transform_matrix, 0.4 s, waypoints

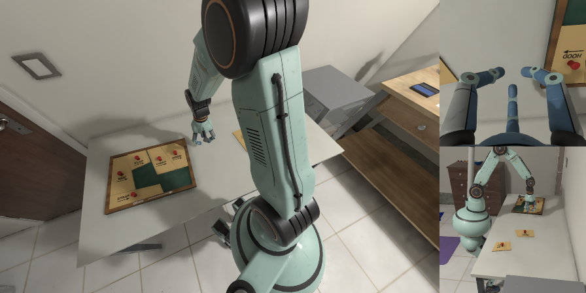R 390 -79 93, 0 1 -100, 86 52 1, 33, tips 0 -25 146, 22 13 146, -21 12 146. Base. Camera 25 161 680, 40 -38 -83, -69 -72 0
matrix: -0.515 0.857 0.003 0.390 0.857 0.515 0.007 -0.079 0.004 0.006 -1.000 0.093; gripper: 0.033; thumb: 0.000 -0.025 0.146; index: 0.022 0.013 0.146; middle: -0.021 0.012 0.146
base: 0.000 0.000 0.000

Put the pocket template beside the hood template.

matrix: -0.862 0.506 0.007 0.321 0.506 0.862 -0.005 -0.222 -0.008 -0.001 -1.000 0.090; gripper: 0.034; index: 0.022 0.013 0.147; middle: -0.022 0.013 0.146
